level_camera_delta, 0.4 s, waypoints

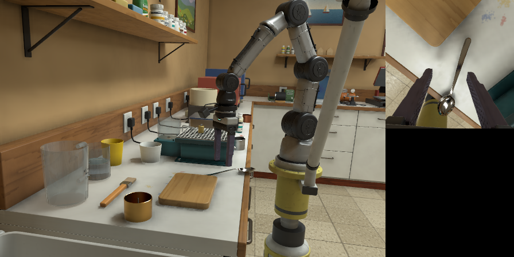R 103 285 933, 0 100 0, -46 0 89, 57. Camera 343, 1 20 98, 100 -3 0

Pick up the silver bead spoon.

R503546505500502500500
